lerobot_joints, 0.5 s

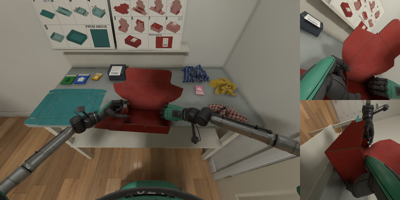R joints 40 55 -71 106 59 -18 -51, 469 -96 822, 60 8 -80, 3 99 12, 8, tips 13 39 123, 21 63 124, 4 60 124, -12 61 121, -27 62 109. L joints 6 42 -25 91 135 -34 -21, 462 124 884, -2 -98 -19, -100 3 -3, 42, tips 16 -8 124, 15 -85 125, 6 -43 74, -10 -40 66, -21 -40 59. Torso joints 309. Base. Head 0 45. Camera 106 1 1362, 66 0 -75, 0 -100 0
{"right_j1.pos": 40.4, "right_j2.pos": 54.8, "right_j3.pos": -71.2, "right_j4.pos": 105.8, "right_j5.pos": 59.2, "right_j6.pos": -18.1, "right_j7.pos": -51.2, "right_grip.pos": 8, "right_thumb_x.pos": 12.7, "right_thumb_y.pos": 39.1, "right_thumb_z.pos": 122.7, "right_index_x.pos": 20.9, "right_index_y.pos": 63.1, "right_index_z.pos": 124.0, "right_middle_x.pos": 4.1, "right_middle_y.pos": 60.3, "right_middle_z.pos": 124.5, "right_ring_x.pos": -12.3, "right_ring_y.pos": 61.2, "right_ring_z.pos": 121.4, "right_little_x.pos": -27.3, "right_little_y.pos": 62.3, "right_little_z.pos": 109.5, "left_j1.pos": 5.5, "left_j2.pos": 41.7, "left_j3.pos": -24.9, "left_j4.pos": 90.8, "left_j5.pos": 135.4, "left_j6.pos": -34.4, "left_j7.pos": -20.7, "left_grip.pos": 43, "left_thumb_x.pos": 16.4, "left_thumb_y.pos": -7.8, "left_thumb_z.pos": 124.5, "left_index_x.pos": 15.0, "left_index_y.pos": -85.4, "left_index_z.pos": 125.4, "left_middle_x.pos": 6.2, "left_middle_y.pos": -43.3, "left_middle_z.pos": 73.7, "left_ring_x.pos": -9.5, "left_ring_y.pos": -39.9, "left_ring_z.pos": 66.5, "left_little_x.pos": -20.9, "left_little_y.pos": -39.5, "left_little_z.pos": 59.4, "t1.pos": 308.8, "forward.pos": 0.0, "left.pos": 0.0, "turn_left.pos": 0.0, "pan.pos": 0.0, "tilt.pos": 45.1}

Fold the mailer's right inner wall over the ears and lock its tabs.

{"right_j1.pos": 39.8, "right_j2.pos": 55.1, "right_j3.pos": -71.9, "right_j4.pos": 105.0, "right_j5.pos": 59.1, "right_j6.pos": -15.5, "right_j7.pos": -53.2, "right_grip.pos": 0, "right_thumb_x.pos": 15.6, "right_thumb_y.pos": 44.2, "right_thumb_z.pos": 121.8, "right_index_x.pos": 20.9, "right_index_y.pos": 63.1, "right_index_z.pos": 124.0, "right_middle_x.pos": 4.1, "right_middle_y.pos": 57.7, "right_middle_z.pos": 124.0, "right_ring_x.pos": -12.2, "right_ring_y.pos": 60.2, "right_ring_z.pos": 121.1, "right_little_x.pos": -27.1, "right_little_y.pos": 61.9, "right_little_z.pos": 109.0, "left_j1.pos": 6.0, "left_j2.pos": 39.8, "left_j3.pos": -25.4, "left_j4.pos": 88.8, "left_j5.pos": 134.7, "left_j6.pos": -34.7, "left_j7.pos": -21.9, "left_grip.pos": 43, "left_thumb_x.pos": 13.4, "left_thumb_y.pos": -7.8, "left_thumb_z.pos": 124.5, "left_index_x.pos": 14.3, "left_index_y.pos": -85.1, "left_index_z.pos": 125.9, "left_middle_x.pos": 6.2, "left_middle_y.pos": -42.8, "left_middle_z.pos": 73.0, "left_ring_x.pos": -9.6, "left_ring_y.pos": -39.8, "left_ring_z.pos": 66.5, "left_little_x.pos": -21.5, "left_little_y.pos": -39.6, "left_little_z.pos": 58.9, "t1.pos": 308.5, "forward.pos": 0.0, "left.pos": 0.0, "turn_left.pos": 0.0, "pan.pos": 0.0, "tilt.pos": 45.1}
